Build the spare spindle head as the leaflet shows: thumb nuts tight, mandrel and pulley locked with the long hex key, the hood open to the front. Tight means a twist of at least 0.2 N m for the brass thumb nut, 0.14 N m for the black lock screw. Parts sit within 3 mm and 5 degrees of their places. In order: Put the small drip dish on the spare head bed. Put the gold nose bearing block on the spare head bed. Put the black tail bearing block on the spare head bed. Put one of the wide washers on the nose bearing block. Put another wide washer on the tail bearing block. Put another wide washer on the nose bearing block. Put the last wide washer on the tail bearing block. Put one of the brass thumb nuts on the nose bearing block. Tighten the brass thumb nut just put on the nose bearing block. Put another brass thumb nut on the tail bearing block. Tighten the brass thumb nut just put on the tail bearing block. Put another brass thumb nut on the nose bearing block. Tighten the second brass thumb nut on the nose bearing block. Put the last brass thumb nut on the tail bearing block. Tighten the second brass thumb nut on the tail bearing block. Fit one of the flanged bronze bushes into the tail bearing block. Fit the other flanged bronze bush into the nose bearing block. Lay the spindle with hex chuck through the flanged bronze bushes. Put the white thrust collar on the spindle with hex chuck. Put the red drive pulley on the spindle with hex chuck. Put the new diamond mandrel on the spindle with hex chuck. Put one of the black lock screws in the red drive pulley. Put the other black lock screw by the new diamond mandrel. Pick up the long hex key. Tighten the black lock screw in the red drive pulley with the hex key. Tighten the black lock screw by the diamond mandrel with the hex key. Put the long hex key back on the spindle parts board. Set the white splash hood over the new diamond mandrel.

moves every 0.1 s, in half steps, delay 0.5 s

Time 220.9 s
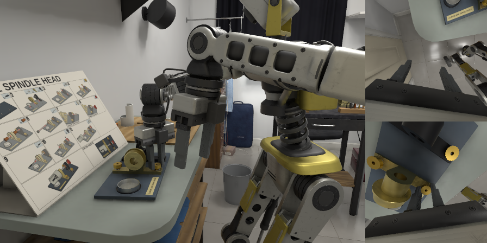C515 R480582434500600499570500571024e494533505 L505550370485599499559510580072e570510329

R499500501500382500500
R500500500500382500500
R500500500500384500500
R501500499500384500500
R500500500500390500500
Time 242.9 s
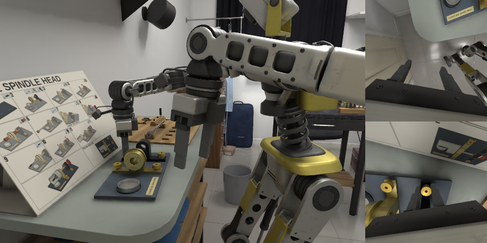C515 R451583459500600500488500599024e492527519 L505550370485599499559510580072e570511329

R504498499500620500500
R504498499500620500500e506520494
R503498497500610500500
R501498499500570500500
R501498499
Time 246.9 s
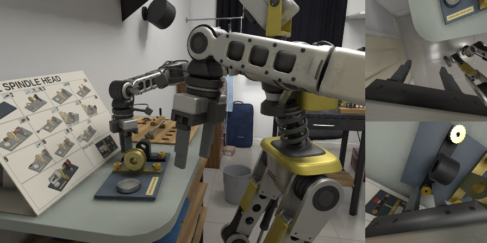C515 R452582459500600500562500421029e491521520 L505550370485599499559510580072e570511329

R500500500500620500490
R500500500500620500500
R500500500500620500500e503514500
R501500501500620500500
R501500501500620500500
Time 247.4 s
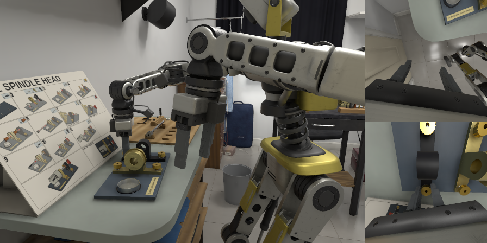C515 R452582459500600500516500401024e491521520 L505550370485599499559510580072e570511329

R501500501500620500500
R501500501500620500500
R501500501500620500500
R503500503500620500500
R503500503500618500500
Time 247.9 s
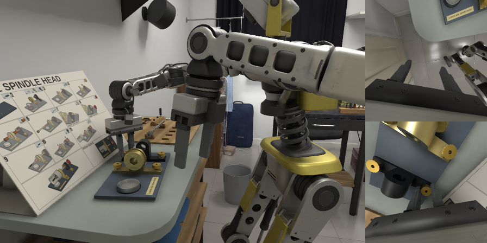C515 R452582459500600500413500450024e491524520 L505550370485599499559510580072e570511329

R503500503501618499500
R504500501501620499500
R504500501501620499500
R504498501501620499500
R504498501501620499500
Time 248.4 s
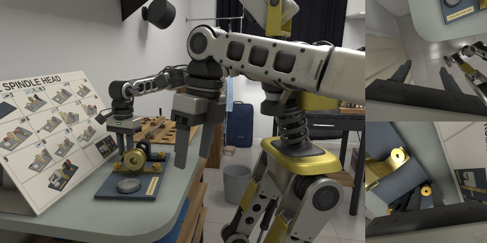C515 R452582459500600500416500554024e491526520 L505550370485599499559510580072e570511329

R504498501500620500500
R506498500500618500500
R504498499500618500500
R504498499499620499500
R504498499499620499500
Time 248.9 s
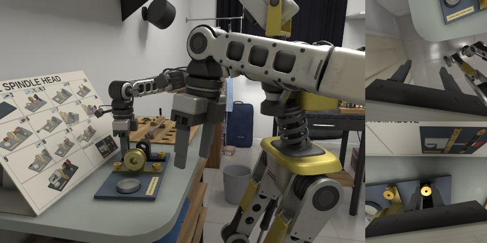C515 R451583459500600500510500599024e492528519 L505550370485599499559510580072e570511329

R504498499500620500500
R503498497500610500500
R503498497500570500500
R501498499500526500500
hold
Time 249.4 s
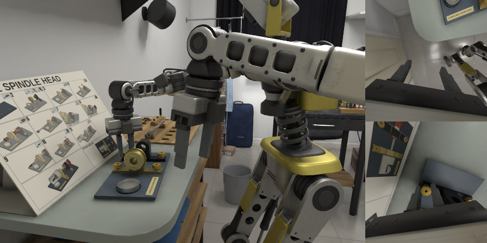C515 R452583460500600500593500536024e493531519 L505550370485599499559510580072e570511329

R501498499500500500500
hold
R501498499500492500510
R501498499500450500505
R500500500500406500500
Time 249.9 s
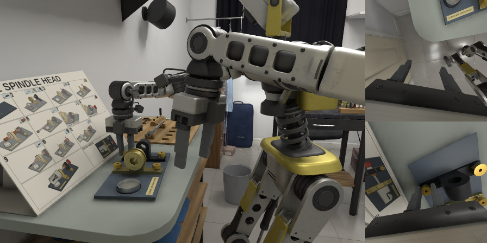C515 R452583460500600500596500473024e493533518 L505550370485599499559510580072e570511329

R499500501500386500500
R500500500500382500500
R500500500500380500500
R500500500500380500500
R500500500500380500500
R500500500500380500500
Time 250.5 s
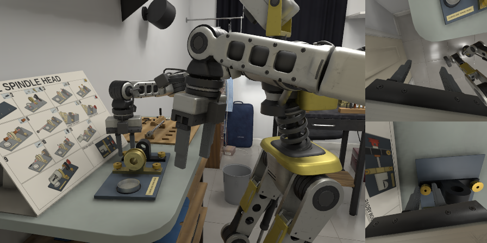C515 R452582459500600500598500518029e493532519 L505550370485599499559510580072e570511329

R500500500500380500500
R500498500500380500500
R500500500500380500500e499500499
R500500500500382500500
R500502500500382500500
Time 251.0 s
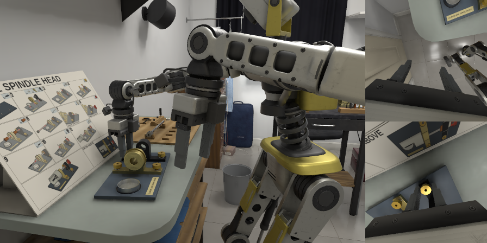C515 R452582459500600500529500596029e492528519 L505550370485599499559510580072e570511329

R500500500500380500500
R500500500500380500500
R500498500500380500500
R500500500500380500500
R500500500500380500500
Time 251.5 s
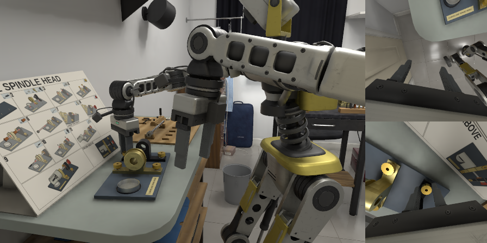C515 R452582459500600500428500569029e492527520 L505550370485599499559510580072e570511329

R500500500501380499500
R500500500501380499500
R500500500500380500500
R500500500500380500500
R500500500500380500500
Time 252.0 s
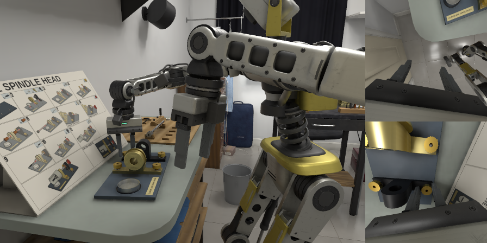C515 R452582459500600500406499467029e491524520 L505550370485599499559510580072e570511329

R500500500499380499500
R500500500500382500500
R500500500500390500500
R500500500500428500500
R500500500500480500487
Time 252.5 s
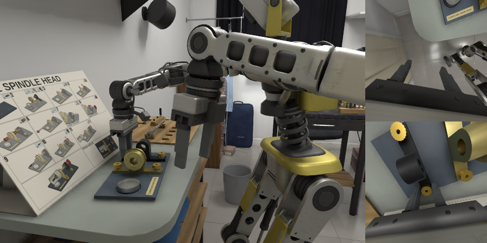C515 R452582460500600500476500403029e491522520 L505550370485599499559510580072e570511329

R500500500500544500500
R501500499500594500500
R500500500500616500500
R500500500500618500500
R500500500500620500490
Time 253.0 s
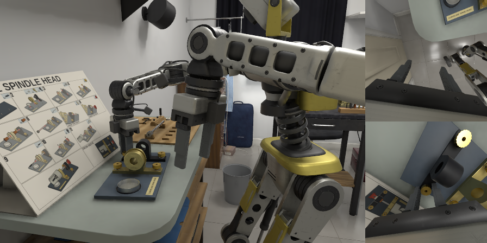C515 R452582459500600500565500424029e491521520 L505550370485599499559510580072e570511329

R500500500500620500500
R500500500500620500500
R501498501500620500500
R501498501500620500500
R501498501500620500500
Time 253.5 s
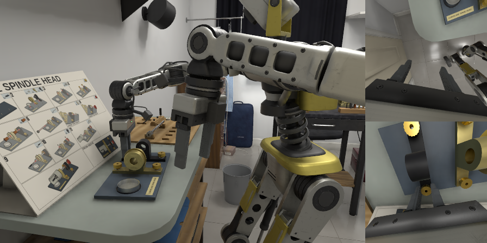C515 R452582459500600500484500401024e491522520 L505550370485599499559510580072e570511329

R501498501500620500500
R501498501500620500500
R503498503500620500500
R503498503500620500500e504518501
R503498503500620500500
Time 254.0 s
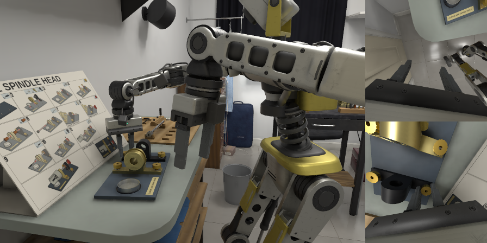C515 R452583459500600500405500469024e491523520 L505550370485599499559510580072e570511329

R504498501500620500500
R504498501500618500500
R504498501501618499500
R504498501501620499500
R504498501500620500500
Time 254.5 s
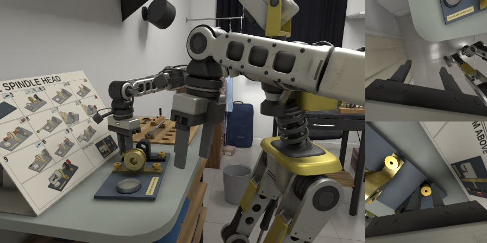C515 R452583459500600500422500563024e491526520 L505550370485599499559510580072e570511329

R506498500500620500500
R504498499499620499500
R504498499499618499500
R504498499500618500500
R504498499500620500500
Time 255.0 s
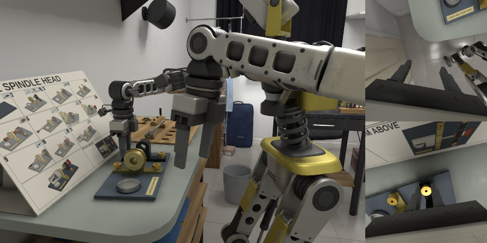C515 R451583459500600500531500595024e492529519 L505550370485599499559510580072e570511329

R503498497500612500500
R503498497500570500500
R501498499500526500500
hold
hold
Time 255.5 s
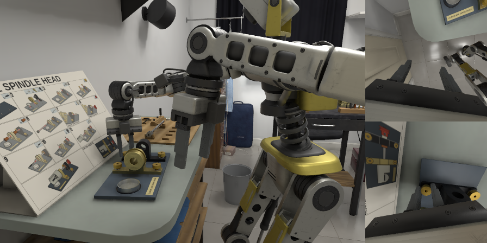C515 R452583460500600500599500516024e493532519 L505550370485599499559510580072e570511329

R501498499500450500510
R501498499500402500505
R501498499500382500500
R500500500500380500500
R500500500499380499500
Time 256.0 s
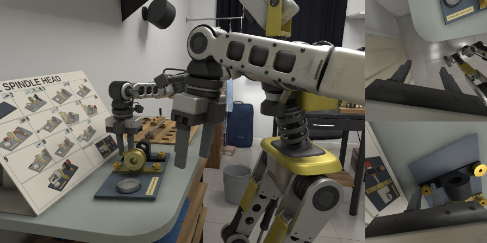C515 R452583460500600500597500474024e494534518 L505550370485599499559510580072e570511329

R500500500500380500500
R500500500500380500500
R500500500500380500500
R499500501500382500500
R500498500500382500500
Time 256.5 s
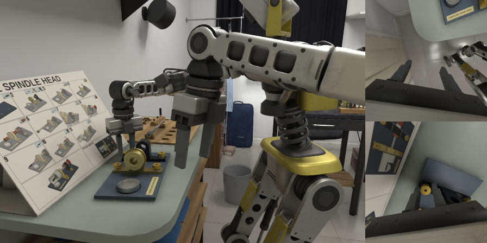C515 R452582459500600500587500550029e493531519 L505550370485599499559510580072e570511329

R500498500500380500500
R500500500500380500500
R500502500500380500500
R500500500500380500500
R500500500500382500500
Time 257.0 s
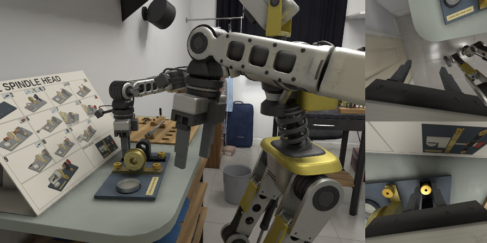C515 R452582460500600500485500599029e492528520 L505550370485599499559510580072e570511329

R500500500500382500500
R500500500500380500500
R500500500501380499500
R500500500501380499500
R500500500499380499500
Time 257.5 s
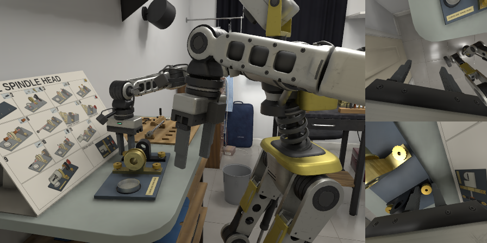C515 R452582459500600500405500531029e491525520 L505550370485599499559510580072e570511329

R500500500499380499500
R500498500500382500500
R500498500500382500500
R500500500500380500500
R500502500500380500500
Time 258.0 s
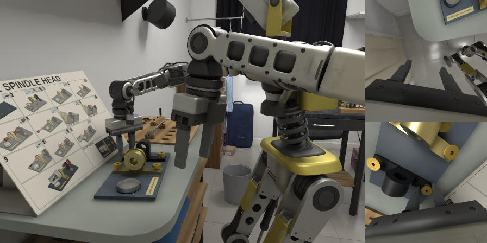C515 R452582459500600500429500430029e491523520 L505550370485599499559510580072e570511329

R500500500500388500500
R500500500500428500500
R500500500500482500487
R500500500500544500500
R501500499500592500500
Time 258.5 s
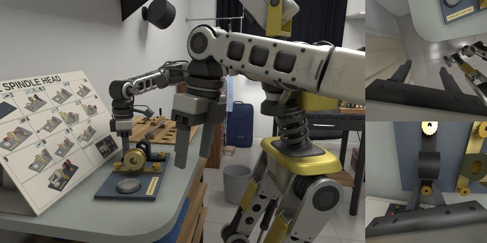C515 R452582460500600500519500402029e491521520 L505550370485599499559510580072e570511329

R500500500500616500500
R500500500500620500500
R500500500500620500500
R500500500500620500500
R500500500500620500500
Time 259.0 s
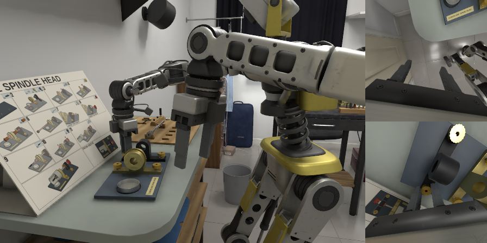C515 R452582460500600500547500412024e491520520 L505550370485599499559510580072e570511329

R501500501500620500500e501516499
R500500503500620500500
R500500503500620500500
R501500501500620500500
R501500501500620500500
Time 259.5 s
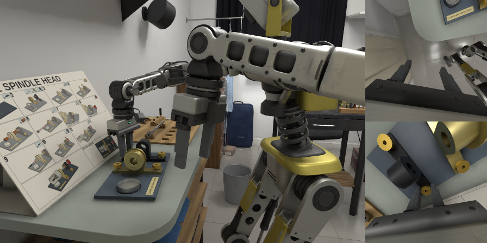C515 R452582459500600500443500418024e491522520 L505550370485599499559510580072e570511329

R503500503500620500500
R503498503500620500500
R503498503500620500500
R503498503501620499500
R504498501501618499500
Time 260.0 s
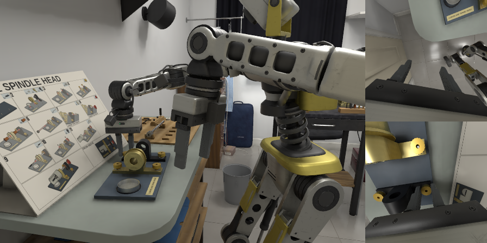C515 R452582459500600500401500513024e491525520 L505550370485599499559510580072e570511329

R504498501501618499500
R504498501501620499500
R504498501501620499500
R506498500500620500500
R504498499500620500500
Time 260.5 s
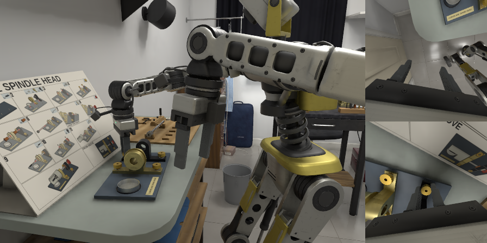C515 R451583459500600500466500594024e492527520 L505550370485599499559510580072e570511329

R504498499500618500500
R504498499499618499500
R504498499499620499500
R503498497500612500500
R503498497500570500500
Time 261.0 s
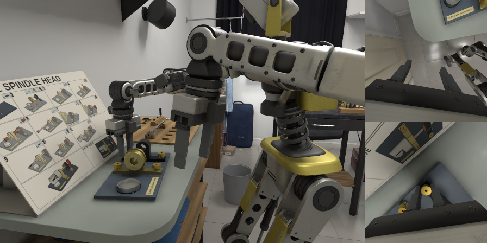C515 R452583460500600500568500573024e492529519 L505550370485599499559510580072e570511329

R501498499500526500500
hold
hold
R501498499500454500510
R501498499500408500505
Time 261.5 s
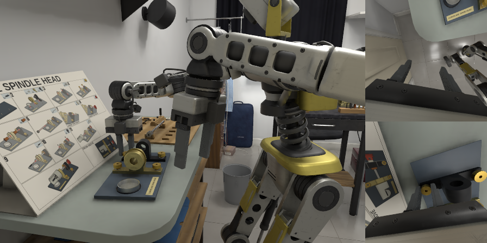C515 R452583460500600500598500479024e493532518 L505550370485599499559510580072e570511329

R500498500500390500500
R500500500500388500500
R500500500500388500500
R500500500500388500500
R499500501500388500500
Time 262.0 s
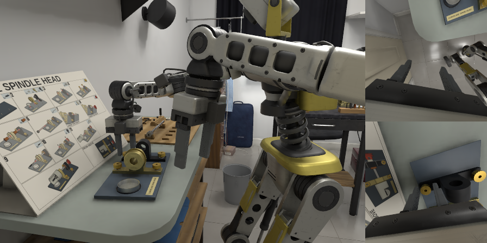C515 R452582459500600500600500496034e493532518 L505550370485599499559510580072e570511329

R500500500500388500500
R500500500500388500500
R500500500500388500500
R500500500500388500500
R500500500500388500500
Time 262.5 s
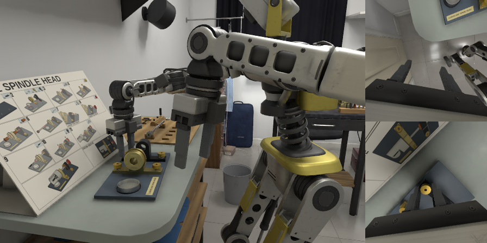C515 R452582459500600500564500577029e492529519 L505550370485599499559510580072e570511329

R500500500500388500500
R500500500500388500500
R500500500500388500500
R500500500500396500500
R500500500500434500500
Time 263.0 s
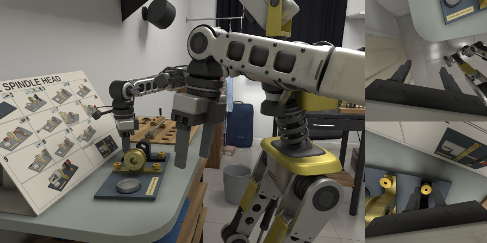C515 R452582459500600500457500590029e492526520 L505550370485599499559510580072e570511329

R500500500500482500487
R500500500500542500500
R503498500500588500500
R503498500500608500500
R501498499500612500500
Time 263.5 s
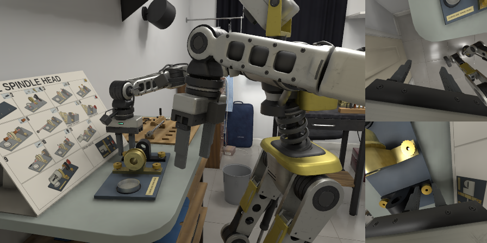C515 R452582459500600500401500516029e491524520 L505550370485599499559510580072e570511329

R501498499500614500490e503516494
R500500500500490500490
hold
hold
hold
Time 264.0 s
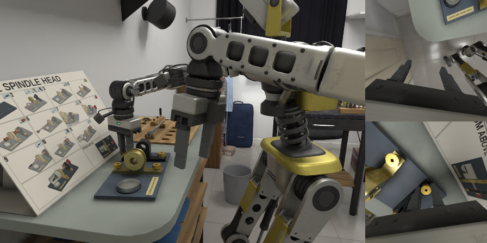C515 R452582460499600500425499567024e491525520 L505550370485599499559510580072e570511329

hold
R500500500500532500500
R500500500500564500500
R500500500500580500500
R500500500500580500500
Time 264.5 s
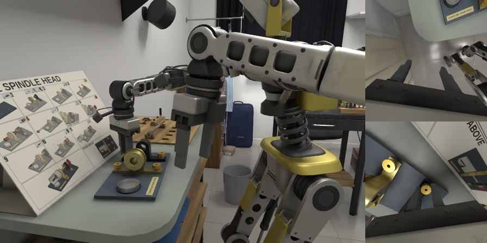C515 R452582460499600500429499571024e492526520 L505550370485599499559510580072e570511329

R500500500499582501500
R500500500499578501500
R500500500500550500500
hold
R499500501500506500500
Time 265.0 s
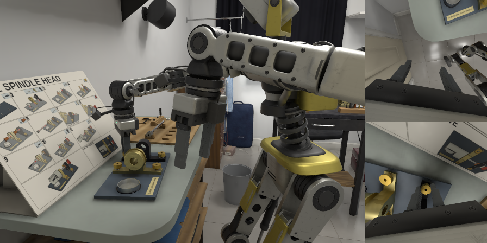C515 R452582459500600500466500594024e492527520 L505550370485599499559510580072e570511329

hold
hold
R499500501500502500510
R499500501500502500507
hold
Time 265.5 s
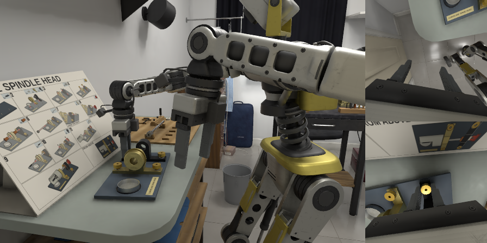C515 R452582459500600500507500600024e492528520 L505550370485599499559510580072e570511329

hold
R501496499
R501472499
R501446504501500501506
R502426525503506503500e494460525
